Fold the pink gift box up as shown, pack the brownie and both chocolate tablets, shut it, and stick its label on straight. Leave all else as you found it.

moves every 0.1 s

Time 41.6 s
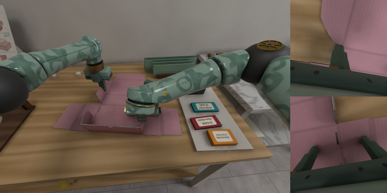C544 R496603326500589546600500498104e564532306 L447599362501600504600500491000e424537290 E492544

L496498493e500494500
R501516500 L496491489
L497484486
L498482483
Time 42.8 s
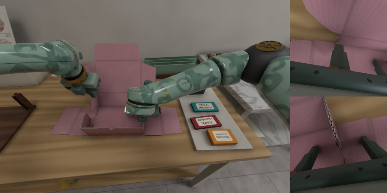C544 R496603326500588547600500500103e564532307 L446584338502594534600501492000e390519272 E492544

hold
L499513502496500500500
R502513501 L499511506495500500500
R502507501
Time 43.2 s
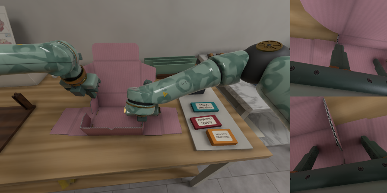C544 R496603326500588547600500499103e564532307 L446585337502594533600501493000e389519271 E492544

R502504501
R501504501503501500500
hold
R499505500
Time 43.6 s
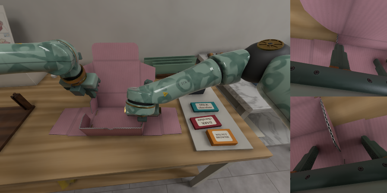C544 R497603326501588547600500498105e563531307 L446584336502594533600501493000e389519270 E492544

hold
R499507500 L499512497
R499509500 L498511493
R500510500 L498510490
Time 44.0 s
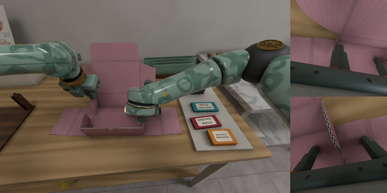C544 R496603326500588547600500498105e563532307 L446585334502594533600500493000e388519270 E492544

R500509500503500499500 L498510490
R500509500504500500500 L498510492
R499509500504500500500 L498509492
R499509500504500500500 L498509493
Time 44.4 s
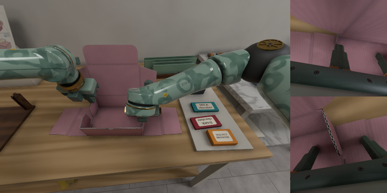C544 R497603326500588548600500498105e563531307 L446586330502595532600500492000e387519268 E492544

L498508495
R500509499504500500500
hold
R500510499504500499500 L499505500
hold
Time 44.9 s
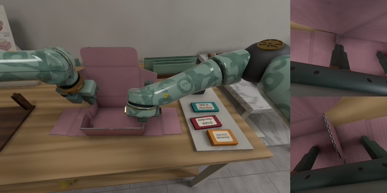C544 R497603326500587549600500499105e563531306 L446587329502595532600500492000e386519268 E492544

hold
hold
R499506500505501500500
R499503501
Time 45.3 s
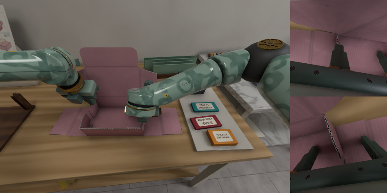C544 R497602326500587549600501498105e563531306 L446587329502595532600500493000e386519268 E492544

R499503502506500499500 L498505500
R500504503507500499500e499497500
R500505504507501500500e498495499 Le505499506
R500505504506500500500e498496499
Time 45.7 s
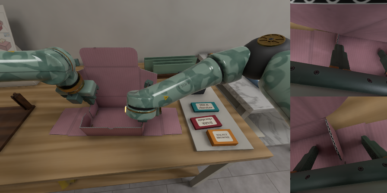C544 R497602328500584554600501498105e562529306 L446587329502595532600500492000e386519267 E492544

R499505504505500499500
R499506503505500499500
hold
hold
hold
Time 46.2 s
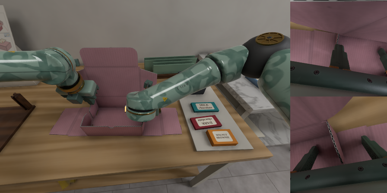C544 R497602329501582557600500498105e561528306 L446587329502595532600500493000e386518267 E492544

R500505499503500500460
R500505499503500500460
R500506499502500499460
R500506499502500499460
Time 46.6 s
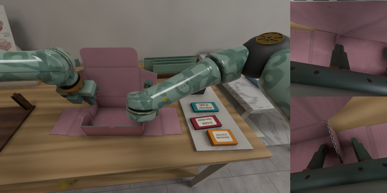C544 R497602329501582557600500499047e561528306 L446587329502595532600500493000e386518267 E492544

R500505499502500500460
R500505499502500500468
hold
hold
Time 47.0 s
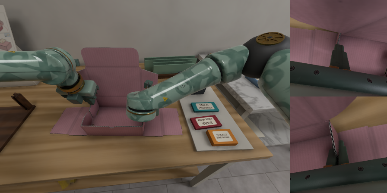C544 R497602329500582557600500499003e561528306 L446587329502595532600500493000e387518268 E492544

R500506500 L500498500
R500508500 L500486499
L490480496
R501509500 L470486491502499500500
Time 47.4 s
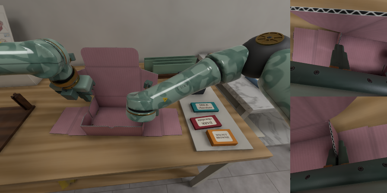C544 R496602329500582557600501499003e561528306 L443581328502595532600500493000e385516265 E492544

L456495488504499500500
R501509500502501499500 L451502488505498500500
L452506489506497500500
L453507489507497501500
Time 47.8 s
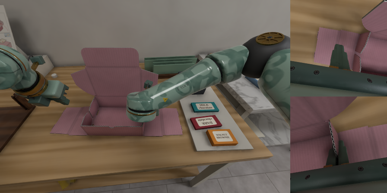C544 R497602329500582557600500499003e561528306 L422581323501591541600500496000e372521250 E492544

L455506489506498501500
L460506490505498501500
L471505493504498501500
L487503496
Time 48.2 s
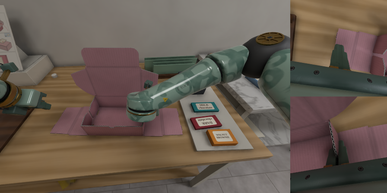C544 R497602329500582557600500499003e562528306 L408583320499588547600502499000e364529235 E492544

hold
hold
hold
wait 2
L499502501
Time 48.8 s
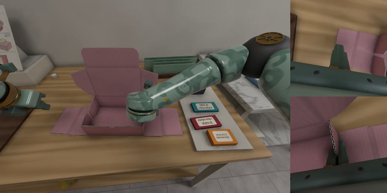C544 R497602329500582557600500499003e561528306 L408583320499588547600502499000e364529235 E492544

hold
hold
hold
L491524502e500503504
